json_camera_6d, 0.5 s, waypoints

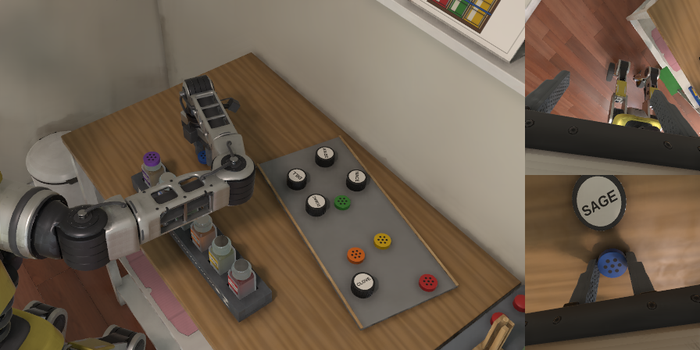R -143 -50 1577, 0 68 74, 64 57 -52, 37. L -659 -262 1328, 0 67 74, 95 23 -21, 110. Base. Camera 1973, 0 -67 -74
{"right": {"position": [-0.143, -0.050, 1.577], "rotation": [0.772, -0.471, 0.427, 0.636, 0.567, -0.524], "gripper": 0.037}, "left": {"position": [-0.659, -0.262, 1.328], "rotation": [0.310, -0.704, 0.639, 0.951, 0.227, -0.210], "gripper": 0.110}, "base": [0.000, 0.000, 0.000]}

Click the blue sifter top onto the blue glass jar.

{"right": {"position": [-0.170, -0.064, 1.468], "rotation": [0.777, -0.468, 0.420, 0.629, 0.573, -0.525], "gripper": 0.027}, "left": {"position": [-0.660, -0.262, 1.328], "rotation": [0.310, -0.704, 0.639, 0.951, 0.227, -0.210], "gripper": 0.110}, "base": [0.000, 0.000, 0.000]}
